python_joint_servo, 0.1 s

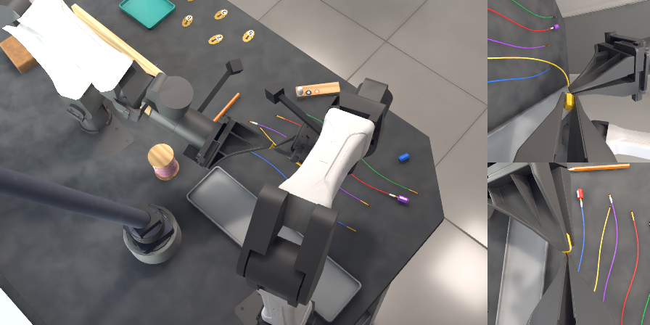R joints 24 0 112 67 58 92, 257 -71 136, -21 49 -85, 92 38 -1, 2. L joints 68 -15 155 -28 91 -112, 247 -44 135, 36 -85 -38, -22 -47 86, 11. Camera -44 -473 1073, 22 40 -89, 77 -64 -9
right.servo_j([0.423, 0.003, 1.961, 1.167, 1.010, 1.604])
right.gripper.move(0.002)
left.servo_j([1.182, -0.256, 2.699, -0.487, 1.580, -1.962])
left.gripper.move(0.011)

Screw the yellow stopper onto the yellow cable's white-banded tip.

right.gripper.move(0.000)
left.gripper.move(0.008)
